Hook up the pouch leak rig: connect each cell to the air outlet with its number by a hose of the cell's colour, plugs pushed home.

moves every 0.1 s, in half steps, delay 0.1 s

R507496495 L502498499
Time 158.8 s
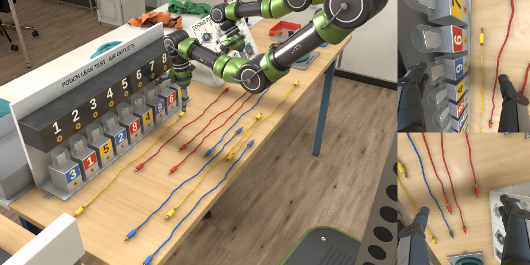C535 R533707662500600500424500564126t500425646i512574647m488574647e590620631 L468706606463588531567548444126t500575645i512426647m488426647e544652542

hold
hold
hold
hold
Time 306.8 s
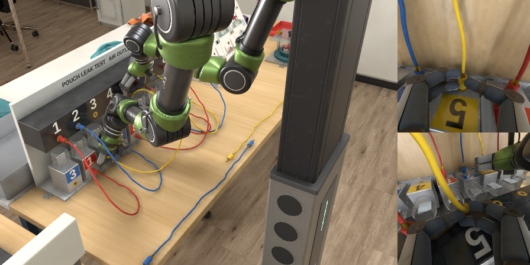C535 R434689577458589485451463421000t500493628i512515633m488498624e527651542 L418734541487596526441514420004t500509625i512489631m488487631e475647472

Rt500520483i500471477m500493496 L473488522
R495500503i500471476 L480488517
R498500501t500521483i500470476m500493496 L487488513
R500502500 L492488510
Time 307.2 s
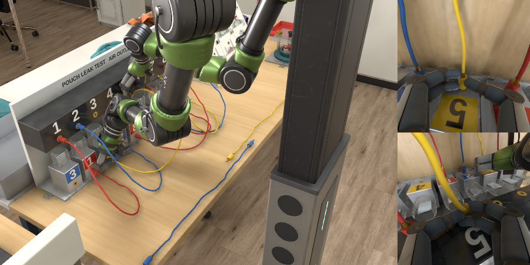C535 R434689577458589485451463421000t500493627i512515633m488497624e526651542 L418734541487596526441514420004t500509625i512489631m488487631e475647472

hold
hold
hold
hold
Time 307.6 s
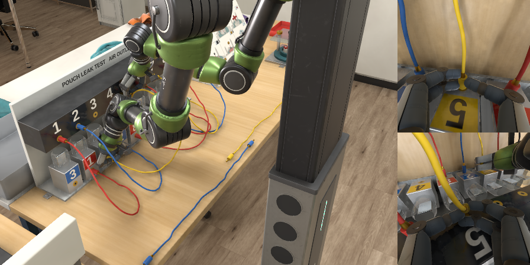C535 R434690577458589485451463421000t500493627i512515633m488497624e527651542 L418734541486595527441514420004t500509625i512489631m488487631e476648471

R497498502i500470474m500494497 L489496509
R495498503 L489504509
R493498504 L480506513
R490500506 L471506518
R488500508 L466504524
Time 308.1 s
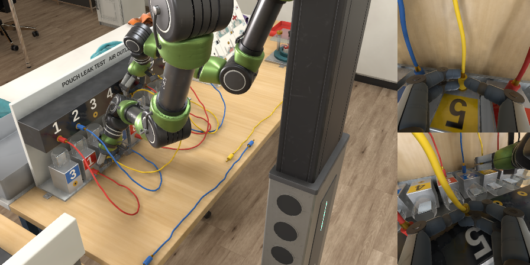C535 R434689577458589485451463421000t500493627i512515633m488497624e527651542 L418734541486595527441514420004t500509625i512489631m488487631e476648471

R486500509 L461504527
L461504527
hold
R490504506 L469502522
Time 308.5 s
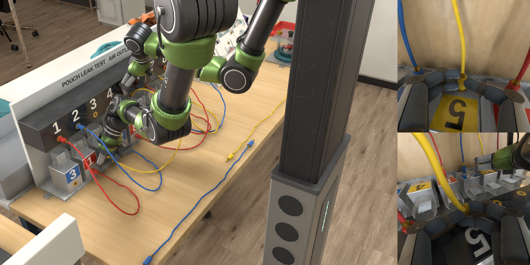C535 R434689577458589485451463421000t500493627i512515633m488497624e526651542 L417734541486595527441514420004t500509624i512488630m488486631e474647473

R493504504 L477502517
R495504503t500521484i500469473m500494498 L486502511
R496504500 L491502508
L493502507
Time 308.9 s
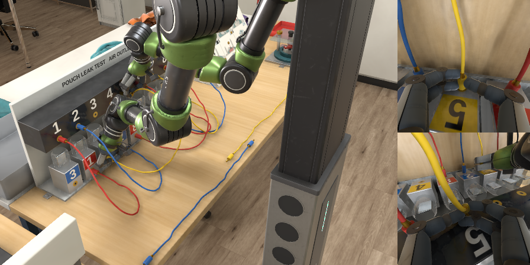C535 R434689577458589485451463421000t500493627i512515633m488497624e526651542 L417734541486595527441514421004t500508624i512488630m488486631e475647472

R496502500
hold
R497500502
hold
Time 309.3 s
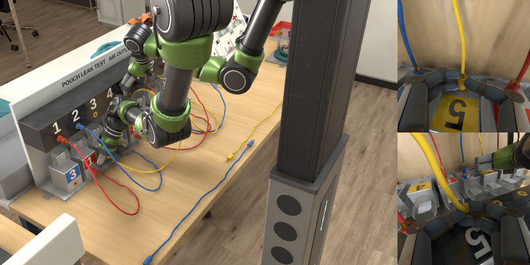C535 R434689577458589485451463421000t500493627i512515633m488497624e527651542 L418734541486595528441514420004t500509624i512488630m488486631e476648471

hold
R496506505i500469472m500495498 L491494508
R495510508 L491486508
R487510513 L479484516
R477506517 L467486523
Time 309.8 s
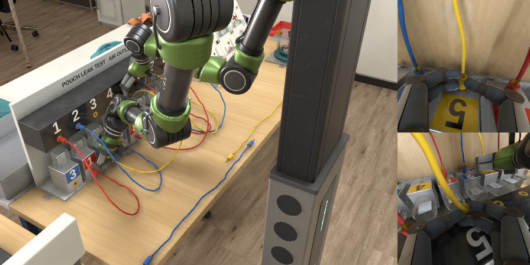C535 R434690577458589485451463421000t500493628i512515633m488497624e527651542 L418734541486595527441514420004t500509624i512488630m488486631e476648471

R471504521 L459486529
R464504525t500522480i500472482m500492495 L450486534
R464504525 L450486534
L452486533
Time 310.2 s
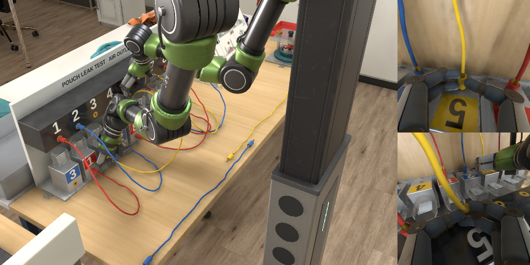C535 R434690578458589485451463421000t500493627i512515633m488497624e526650543 L418734541487596526441514421004t500509625i512488631m488486631e474647473

R474502519 L464486525
R484502512 L476486518
R493502507 L488486510
R499502503 L496488505
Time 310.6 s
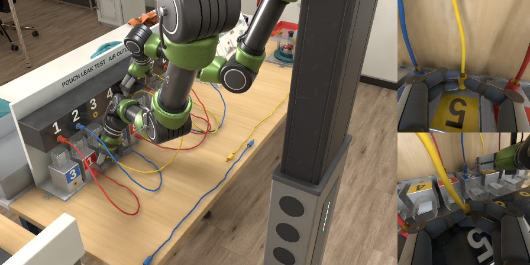C535 R434690578458589485451463421000t500494627i512516633m488497623e525650543 L417734541486595527441514421004t500509625i512488631m488486631e474646473

R501502502 L496488505
L496488505
hold
hold
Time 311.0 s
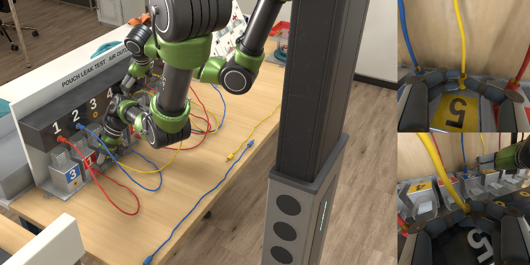C535 R434690578457589485451463421000t500494627i512516634m488497623e528651542 L418734541486595527441514420004t500509625i512488631m488487632e476648470

hold
hold
hold
R497506502 L493500507
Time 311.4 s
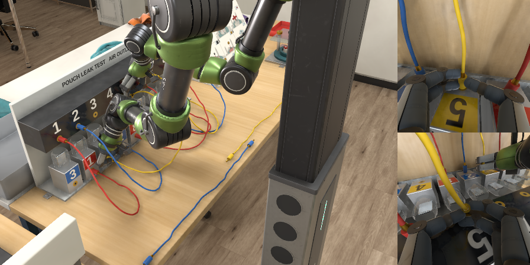C535 R434691578458589485451464421000t500494627i512516634m488497623e528651542 L418734541486595527441514420004t500509625i512489631m488487632e476648470

R495508503 L491508508
R486508509 L481510515
R477508517 L469508522
R471508521 L460508530
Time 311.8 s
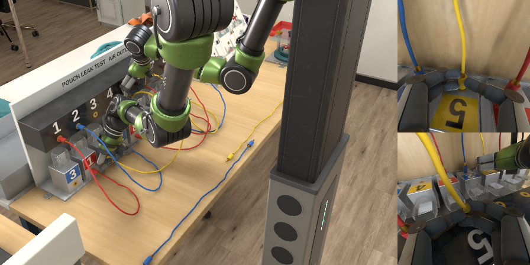C535 R434691578458589485451464421000t500494627i512516634m488497623e527651542 L418734541486595527441514420004t500509625i512488631m488486631e476648471

R464508525 L453506534
R464508525 L453506534
R466508524 L455506533
R474506519 L465506527
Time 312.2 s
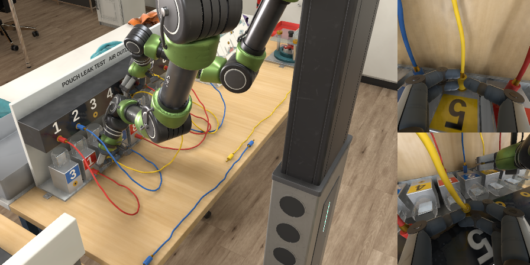C535 R434691578458589485451464421000t500494627i512516634m488497623e525650543 L417734541486595527441514421004t500508624i512488630m488486631e473646474

R484506512 L477506519
R493506507 L489504512
R501506502 L499504506
R501506502 L499504506
